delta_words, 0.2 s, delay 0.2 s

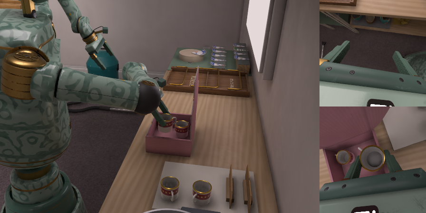R 24 583 1034, 55 82 -18, -31 -1 -95, 56. L -254 499 1467, 50 85 15, -20 29 -94, 110. Base. Camera 726, 0 46 89, 100 0 0

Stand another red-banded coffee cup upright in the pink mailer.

R left 11 down 2 away 42 cw 8 close 8 L right 0 tipaway 0 B500500500
